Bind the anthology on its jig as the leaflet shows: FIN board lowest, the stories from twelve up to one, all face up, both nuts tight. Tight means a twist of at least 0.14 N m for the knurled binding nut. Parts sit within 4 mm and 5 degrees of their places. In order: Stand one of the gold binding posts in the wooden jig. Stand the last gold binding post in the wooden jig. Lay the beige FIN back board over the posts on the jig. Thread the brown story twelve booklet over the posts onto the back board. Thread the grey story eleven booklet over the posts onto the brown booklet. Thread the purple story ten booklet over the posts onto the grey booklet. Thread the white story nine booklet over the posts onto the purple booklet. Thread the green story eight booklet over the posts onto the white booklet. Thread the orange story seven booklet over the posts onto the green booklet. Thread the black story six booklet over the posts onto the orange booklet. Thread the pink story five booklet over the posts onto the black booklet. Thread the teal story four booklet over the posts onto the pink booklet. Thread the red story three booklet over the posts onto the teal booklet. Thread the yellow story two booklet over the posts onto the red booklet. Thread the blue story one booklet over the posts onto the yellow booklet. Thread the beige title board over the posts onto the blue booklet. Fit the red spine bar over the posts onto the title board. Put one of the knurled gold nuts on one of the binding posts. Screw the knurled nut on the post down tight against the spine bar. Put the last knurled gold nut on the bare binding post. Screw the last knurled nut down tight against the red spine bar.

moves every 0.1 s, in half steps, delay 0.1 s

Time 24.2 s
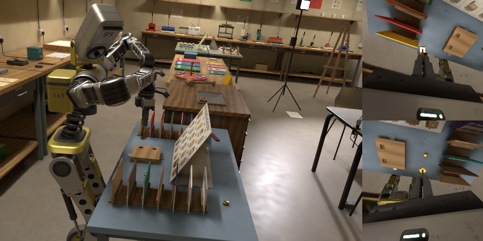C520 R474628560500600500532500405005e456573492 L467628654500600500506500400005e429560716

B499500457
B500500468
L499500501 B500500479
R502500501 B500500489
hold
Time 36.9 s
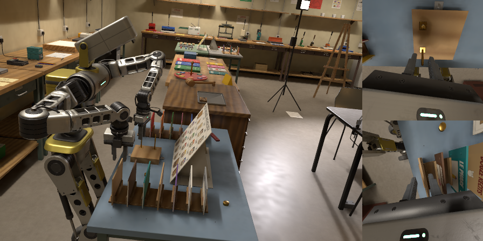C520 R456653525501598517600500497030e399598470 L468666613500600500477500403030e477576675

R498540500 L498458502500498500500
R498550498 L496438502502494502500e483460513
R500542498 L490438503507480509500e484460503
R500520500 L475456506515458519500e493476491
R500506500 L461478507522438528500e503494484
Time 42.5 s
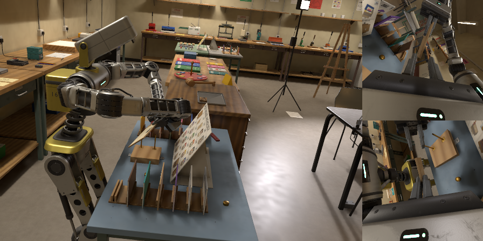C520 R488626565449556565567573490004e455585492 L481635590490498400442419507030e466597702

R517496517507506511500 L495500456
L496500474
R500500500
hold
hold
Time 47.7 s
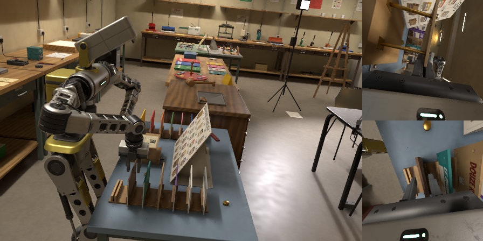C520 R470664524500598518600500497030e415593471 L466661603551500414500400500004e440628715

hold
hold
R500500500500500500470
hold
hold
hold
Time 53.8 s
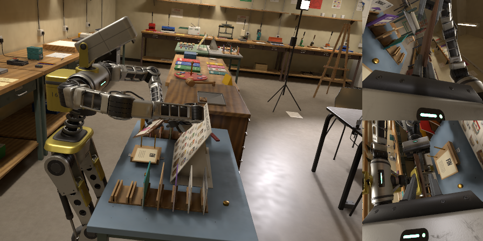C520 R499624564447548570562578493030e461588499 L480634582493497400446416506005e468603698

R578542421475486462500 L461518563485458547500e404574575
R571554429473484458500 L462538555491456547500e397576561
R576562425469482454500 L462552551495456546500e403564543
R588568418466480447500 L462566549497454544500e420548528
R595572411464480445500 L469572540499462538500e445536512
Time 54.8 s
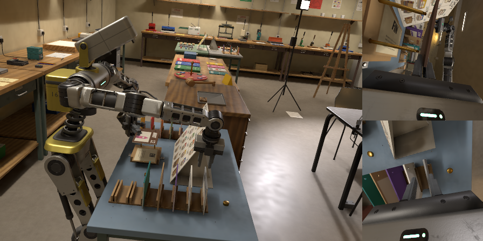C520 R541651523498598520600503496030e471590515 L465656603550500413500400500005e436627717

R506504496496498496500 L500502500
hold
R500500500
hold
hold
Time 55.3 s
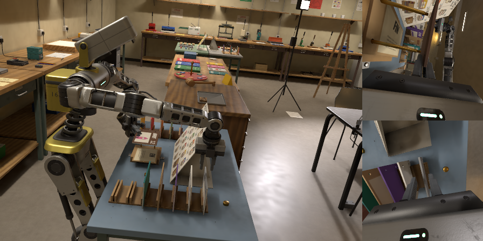C520 R543652522501599517600500497030e471591515 L465656603550500413500400500005e436628717

hold
R500514500 L502502500
R500532500 L504508500
R500548500 L502512500
R500552500 L500512500
R500536500 L500514500
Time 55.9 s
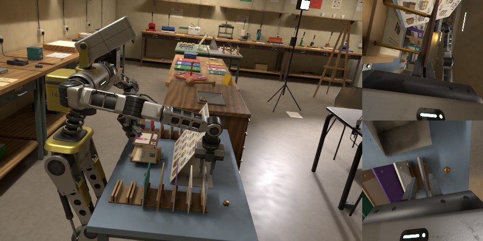C520 R543659522500599517600500497030e471594515 L466658603550500413500400500005e436628716

R500516500 L500516500
L498512500
L500508500
hold
hold
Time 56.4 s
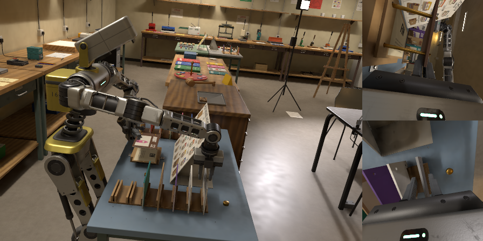C520 R543664522501599517600500497030e471597516 L466661603550500413500400500005e436630715

hold
R500500500500500500470
hold
hold
hold
R500486502 L500506500
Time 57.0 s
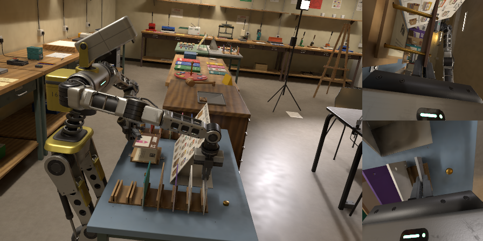C520 R543664522501599517600500497005e471597516 L466661603550500413500400500005e436630715

R500460502 L500516500504500504500
R498422500 L498530500507500509500
R498386498 L498544500509500511500
R498388500 L500546500509500511500
R500420502 L500534500507500509500
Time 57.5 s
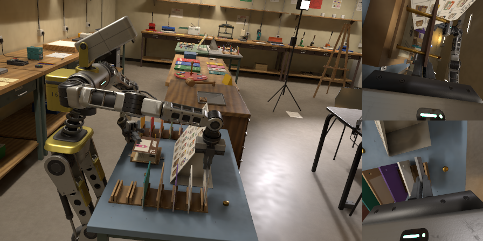C520 R543648522501599517600500497004e470588514 L466668603550507414506400495005e436631714

R500458500 L500520500
R500484500 L500508500502500502500
hold
hold
R500500500 L500500500
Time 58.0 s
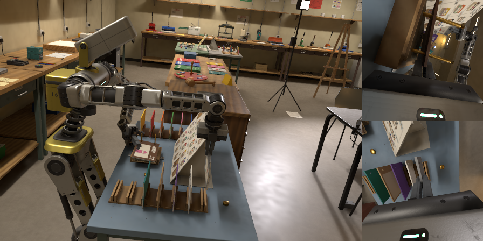C520 R543636522501599517600500497004e470584516 L466673603549513414510401491005e436632714

L500500500500500500517
hold
hold
hold
R490494505500502504500 L496500496
R471484512497504512500 L489500487500502500500e509506493
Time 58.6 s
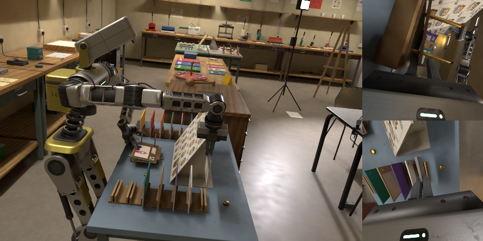C520 R543636522501599517600500497004e470584516 L466673603549513414510401491022e436632714

R440468522492508522500 L480500474500506500500
R407452535489514535500e470448474 L469498462500508500500
R386442546491516543500e473448480 L467494461500508500500
R382444556495518548500e477458486 L474488474500506500500
R390462574510520549500 L486456495496508496500
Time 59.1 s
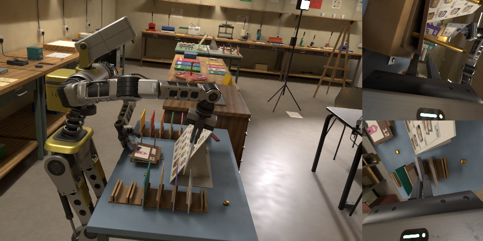C520 R523626530478597512596524487004e465573510 L460673595545513412510401491022e439636710

R407486599535526549500 L499402520489516491500
R426504611549530546500 L516378527487524481500
R442512610553530538500 L533394514488530469500
R452512603554528534500 L544414503491534461500e550424508
R464508582546524529500 L555434492497538454500e569428487
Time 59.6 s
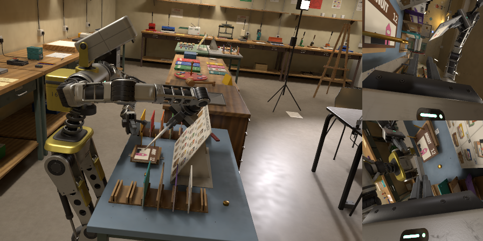C520 R500623556448572547574565482004e462578503 L462649598530500404494400499022e439623717

R476506560534518523500 L568450481504538444500e574440469
R483504545525514516500 L570462473506534444500e575448457
R492502525513508509500 L561470466505530452500e570458451
L541478459505522464500e558472450
R500500502 L518488449503510480500e543492455
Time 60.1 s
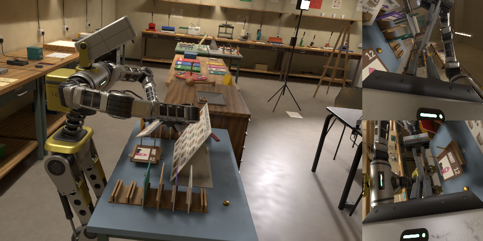C520 R493625571446544572558581493004e460587498 L479636593495497400449414506022e459606708

L502496446
R500500500 L497498458
L496500476
L499500490
hold
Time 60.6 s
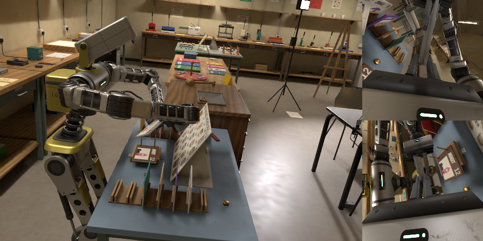C520 R493625571446544572557582493004e460587498 L481634581490499401442419507022e467607699

L500500500
hold
L500500500500500500478
hold
hold
hold
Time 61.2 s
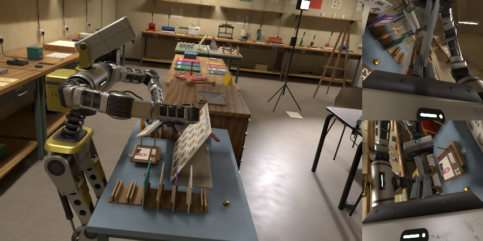C520 R493625571446544572557582493004e460587498 L481634581490499400442419507005e467607699

hold
hold
R500500500500500500525
hold
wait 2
R504498494500500498500
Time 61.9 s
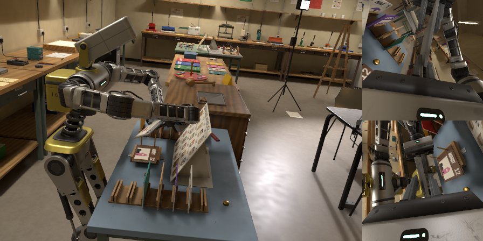C520 R493625571446544572557582493029e460587498 L480634581490499401442419507005e467607699

R516492477498500498500
R528492452495498492500 L495498510498496506500
R540514423484490473500e500480504 L479494535488482523500
R543538405473484458500 L466498556483468539500
R537554408467480452500 L461516561485460545500e399566569
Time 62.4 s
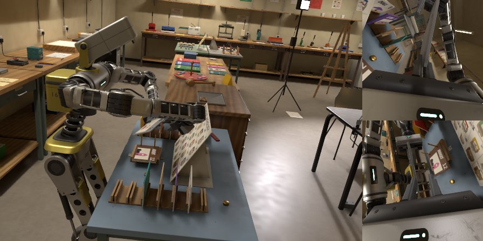C520 R500626558450557565569572490029e460585498 L478634585500493400452412506005e463611704

R532566412466480447500 L462536557491458545500e400554553
R533574410464478443500 L464550552495456546500e403548541
R535576402460478439500 L465562546497456544500
R537570406462478441500 L469566538499462538500
R532558422467482452500 L480562525500476524500
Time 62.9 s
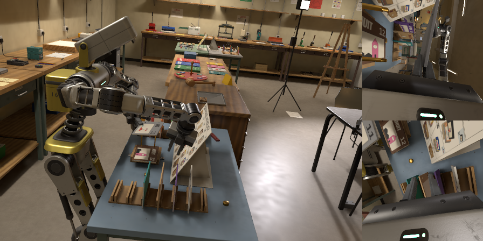C520 R510645532482593532597522490029e454581493 L467646600543496410492400501005e435626718

R522540447477488464500 L491552511501490510500
R510520475489494481500 L498536504
L500520500500500502500
R500500498
L500502500
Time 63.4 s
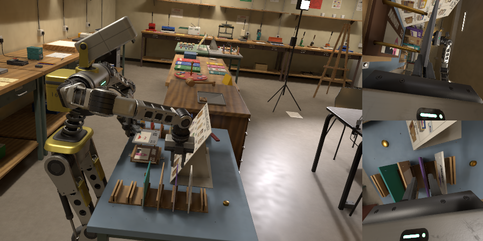C520 R514652523501598518600500497029e448582487 L465656603550500413500400500005e431630717

R500500500
hold
hold
R500514500 L500504498
R500530500 L500508498
R500546500 L500510498
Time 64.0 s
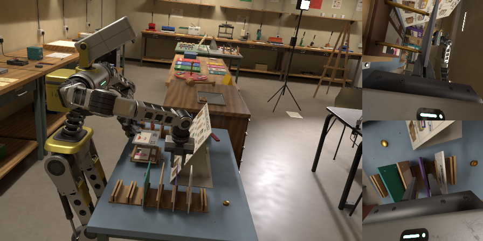C520 R514655523501598518600500496029e448582487 L465657603550500413500400500005e431631717

R500552500 L500512498
R500538500 L500514500
R500516500 L500514500
R500504502 L498510500
L500508500
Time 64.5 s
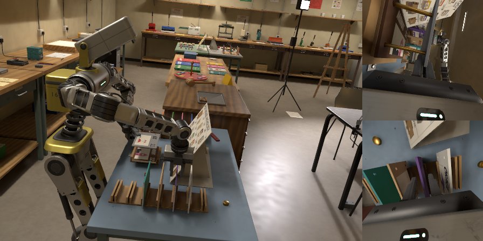C520 R514664523501598518600500496029e450586488 L465661602550500413500400500005e431632716

R500500500
hold
hold
R500500500500500500470
hold
hold
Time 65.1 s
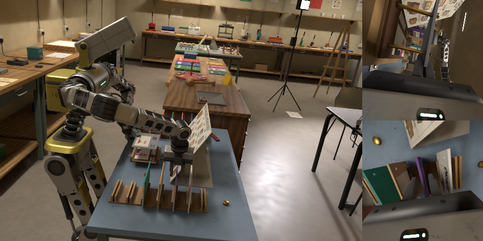C520 R514664523501598518600500496025e450586488 L465661602550500413500400500005e431633716

hold
R498486500 L500504500502498500500
R498462500e496478500 L500514500504498504500
R500428500 L498528500505500508500
R500392500 L500542500509500511500
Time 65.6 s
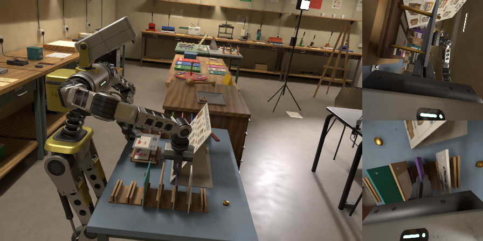C520 R514660523501598518600500497004e449584488 L466663602551502414502400498005e431633716

R500388500 L500542500511500511500
R500416500 L500530500507500509500
R500452500 L500518500504500504500
R500480500
hold
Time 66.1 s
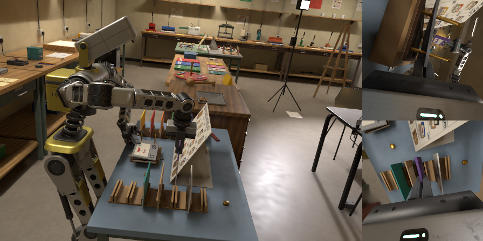C520 R514637523501598518600500496004e446576487 L466672602550512414510401491005e431635715

hold
hold
hold
L500500500500500500517
hold
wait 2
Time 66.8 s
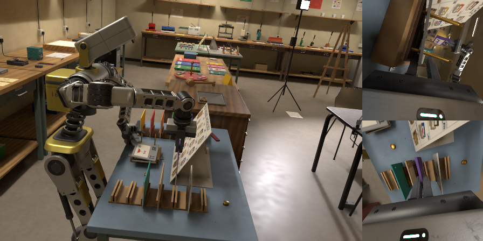C520 R514636523501598518600500496004e446576487 L466672602550513414510401491022e431635715

R493492512501500510500 L496500496
R480482533502502526500 L487500485500504500500
R463468567509508547500 L478498474500506500500
R444454604519516570500 L469500462500508500500e509522481
R436456632532524579500 L468488466500510500500
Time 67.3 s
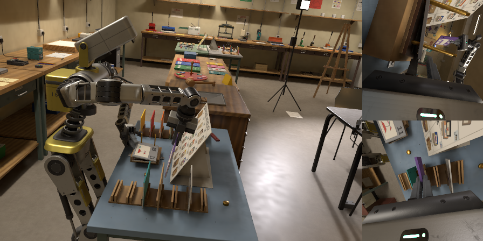C520 R507631533475594524596527493004e452574493 L462672598547513413510401491022e431637713

R439472646547534574500e538536531 L479464486498508500500
R450484631550538560500e516544503 L494434506494512494500
R467490598541532541500 L511406517489522483500
R479496573532526530500 L520390522486530477500
R486498549521520520500 L531404512488532469500
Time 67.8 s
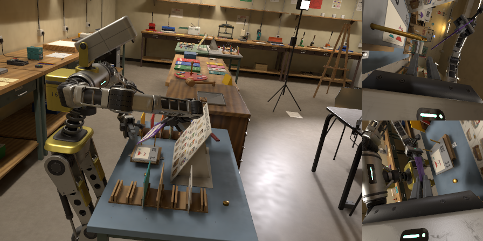C520 R494625566445553565564577492004e461583500 L460655597535504406500400496022e433631716

R494498522509510509500 L546432495497534458500
R498500506 L559450484501534452500e576446481
L566456477504534448500e577456465
L569460465506536444500e588448450
L557468454505530452500e582456442
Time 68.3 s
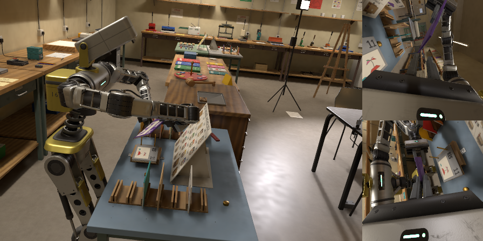C520 R493625571446545572558581493004e460586498 L475638595502495400457410503022e450614714

L530482442504516472500e558488446
R500500500502500502500 L506492444501506490500e535508460
L497496458
L498500474500498500500
hold
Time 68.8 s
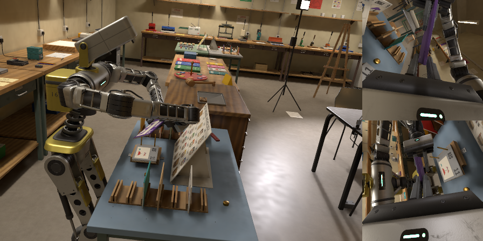C520 R493625571446544572557582494004e460587498 L481634581489499401442419507022e465610701

hold
hold
hold
L500500500500500500478
hold
hold
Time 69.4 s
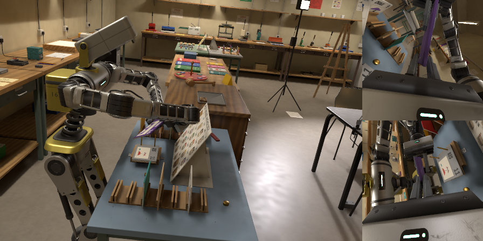C520 R493625571446544572557582494004e460587498 L481634581490499400442419507008e465611700

hold
hold
hold
R500500500500500498525
hold
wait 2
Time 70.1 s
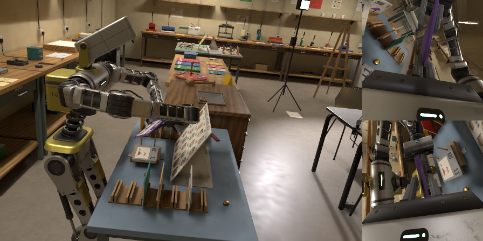C520 R493625571446544572558581494029e460586498 L480634581490499400442419507005e465611700

R507496492498500500500
R520488473498500498500
R536494448493496489500 L491498511495494510500
R554516422484490473500 L477494538488480527500
R560534414477486462500 L468498558485468539500
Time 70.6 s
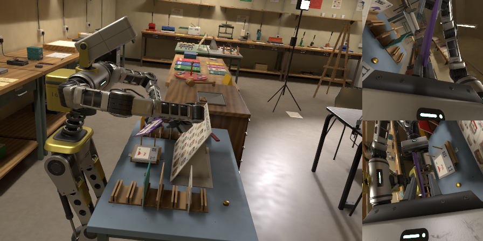C520 R499624563448550569563577491029e461585499 L479634583494496400447415507005e464612702

R552544426475486462500 L466516556487464539500e404558557
R543550435475486462500 L469530546491464537500e405554543
R545552437473484460500 L471536542493464538500e401550533
R551556430471482456500 L469546540495464538500e404542525
R556562422467482452500 L469558538499464536500e415532516
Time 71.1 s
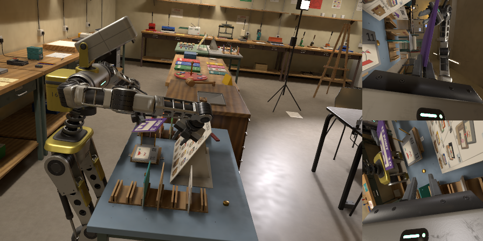C520 R513637543465581547588545488029e462583502 L470640597531492405480402502005e438627716

R558564418468482450500 L476562530502470530500e437524507
R560560420468482450500 L485558519501480520500
R549548435473484458500 L493548510
R529526464486490475500 L498532502500498502500
R511510485495498490500 L500518500
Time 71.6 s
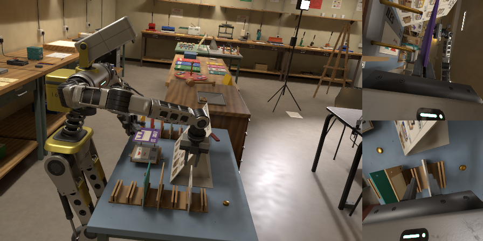C520 R527652523498598519600503496029e460583498 L466655603550500413500400500005e423634718

R502504496
hold
hold
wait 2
R500514500 L500504500
R500530500 L500508502
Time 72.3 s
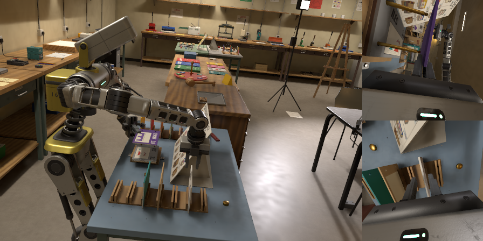C520 R528652522500598518600500496029e459583497 L466656603550500413500400500005e423634717

R500546500e510514507 L500512500
R500552502 L500514500
R500536500 L500514500
R500518500 L500512500
L500510500
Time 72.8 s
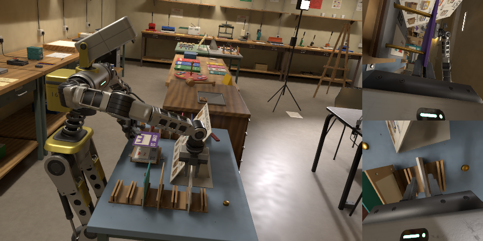C520 R528663522500598518600501496029e460588498 L466660603550500413500400500005e424635717

L500508500
hold
hold
hold
R500500498500500500470
hold
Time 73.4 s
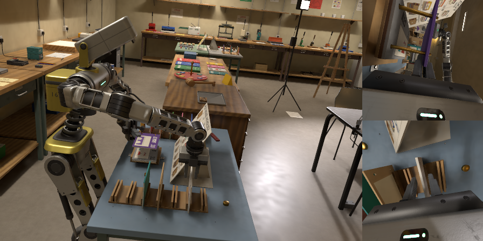C520 R528664522500598518600500496029e461588499 L466661603550500413500400500005e424636716

hold
hold
R498488500 L500504500502500502500
R498464500 L500514500504500504500
R500426502 L500526500507500509500
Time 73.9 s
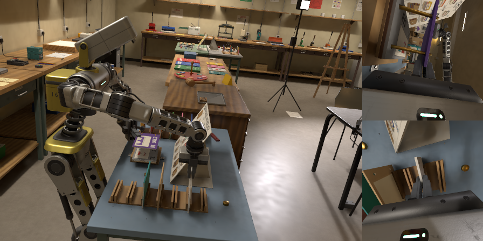C520 R528663522501598518600500496004e460587498 L466662603550501413501400499005e424636716

R500392502 L500538500511500513500
R500388502 L500538500509500511500
R500414500 L500524500506500506500
R500450500 L500512500504500504500
hold
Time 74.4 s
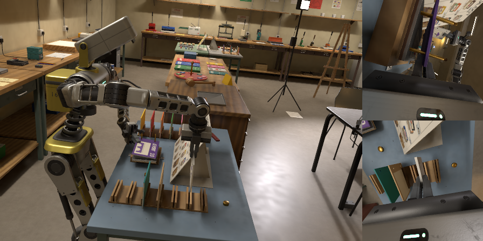C520 R528639522500598518600500496004e458577498 L466670603549512414509401492005e423637715

hold
R500500500
hold
L500500500500500500517
hold
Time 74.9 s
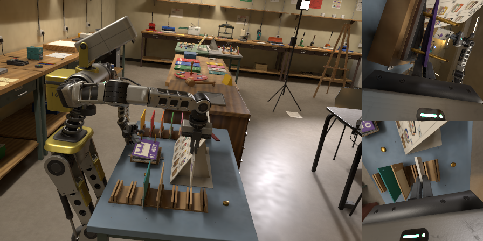C520 R528636522500598518600500496004e457576498 L466671603549513414510401491005e423637715

hold
hold
R489496509499498508500 L494500496
R468490524502494522500 L487500487500502500500
R436480549509492545500 L478498474500506500500
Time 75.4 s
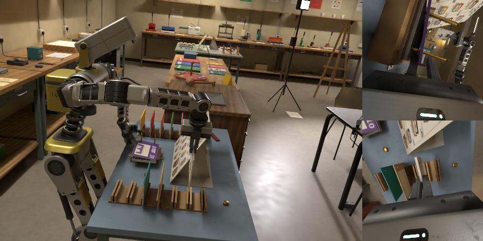C520 R526636524495598518600505498004e458576499 L465671602549513414510401491022e423638715

R402470577513490567500 L469498460500510500500
R392466602523500576500 L469490464500510500500
R405468623535522573500e519520519 L477474484498506498500
R427476619536536559500e502524494 L494448502494510494500
R451484597527538540500 L509424511491518485500e530454526
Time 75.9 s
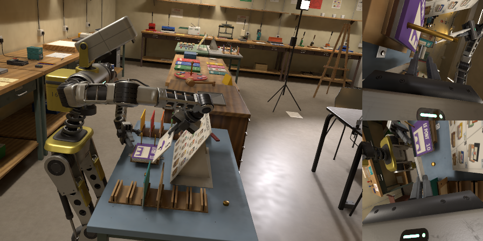C520 R502628550444573540580560501004e464579506 L458666595543511410508401492022e422642712

R466490580524536530500 L519410517489524479500e552432530
R473490572522534528500 L521408518487526479500e558422526
R480492555516526521500 L532426506492528471500e566432509
R490494533511516513500 L547446491499530460500e577444492
R494496522507512511500 L555456484503532454500e582450478
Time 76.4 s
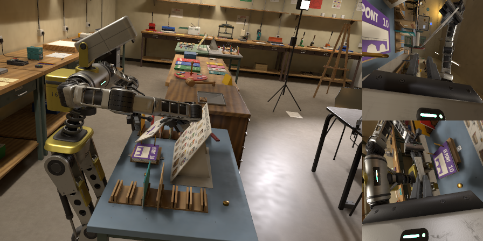C520 R494625568445548568561579494004e461584500 L465644598521496402484401500022e435625719

R495498516504508506500 L562460476504534450500e585452468
R495498508502504502500 L567462465506534446500
L555470454505528454500
L528482444504514474500
L504492444501504490500
